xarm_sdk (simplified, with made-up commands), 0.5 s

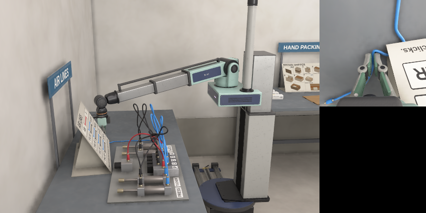R 872 298 838, -4 1 -100, 0 100 1, 5. Base. Camera 632 2211 1591, -5 -96 -28, -100 6 -1
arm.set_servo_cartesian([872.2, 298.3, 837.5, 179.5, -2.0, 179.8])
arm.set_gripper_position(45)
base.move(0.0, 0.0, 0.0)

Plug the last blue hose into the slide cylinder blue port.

arm.set_servo_cartesian([872.8, 297.5, 837.5, 180.2, -2.1, 181.5])
arm.set_gripper_position(1)
base.move(0.0, -0.1, 0.0)
